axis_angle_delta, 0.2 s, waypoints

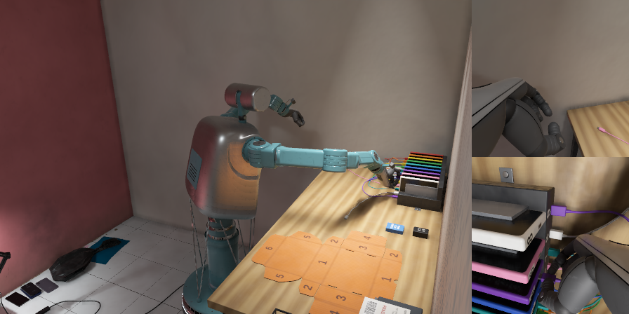R 770 -341 82, 99 6 -8, -8 8 -99, 2, tips 17 35 107, 18 58 108, 7 46 63. L 535 127 249, 47 -40 -79, -64 -76 0, 6, tips 18 -32 107, 18 -62 108, 6 -43 74. Base. Camera -481 -1618 804, 32 89 -34, 93 -35 -5

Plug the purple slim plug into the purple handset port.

right position: 0.3 -0.6 -0.2; rotation: -0.78 -0.58 -0.23 2.2; gripper: 0.0; thumb: 0.6 2.7 -1.9; index: 0.6 -2.4 -1.9; middle: 0.0 0.0 0.0
left position: 0.1 -0.1 0.0; rotation: 0.77 0.64 0.01 0.1; gripper: 0.5; thumb: 0.0 0.0 0.0; index: 0.0 0.0 0.0; middle: 0.0 0.0 0.1
base: 0.0 0.0 0.0
